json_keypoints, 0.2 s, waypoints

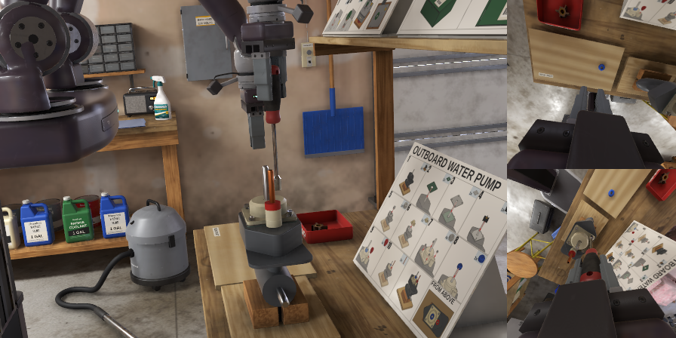R 437 -55 418, 0 -1 -100, 71 70 -1, 31. L 437 186 284, 1 0 -100, 0 -100 0, 19. Base. Camera 267 -1110 533, 12 97 -23, 99 -14 -7
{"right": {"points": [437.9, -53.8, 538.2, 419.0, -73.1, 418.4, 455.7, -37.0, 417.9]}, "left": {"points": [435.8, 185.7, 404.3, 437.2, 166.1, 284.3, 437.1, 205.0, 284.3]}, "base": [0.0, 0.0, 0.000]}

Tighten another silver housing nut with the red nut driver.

{"right": {"points": [443.1, -58.3, 535.1, 435.3, -66.7, 415.2, 449.8, -52.4, 415.0]}, "left": {"points": [435.7, 184.7, 404.3, 436.5, 165.5, 284.2, 436.9, 204.4, 284.3]}, "base": [0.2, -0.1, 0.000]}
